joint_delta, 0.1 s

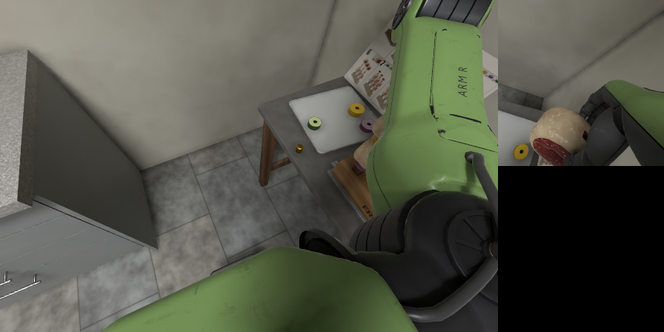R joints 91 44 52 -111 -25, 517 -597 496, -20 -15 -97, 91 -39 -13, 48, tips 15 15 124, 21 77 125, 4 77 125, -12 77 121. Torso joints 637. Base. Camera 112 -27 654, 45 -20 -87, -40 -92 0

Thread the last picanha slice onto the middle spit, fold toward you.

R500502504496499485t500512499i500493499m501495499r500499501 B500500527
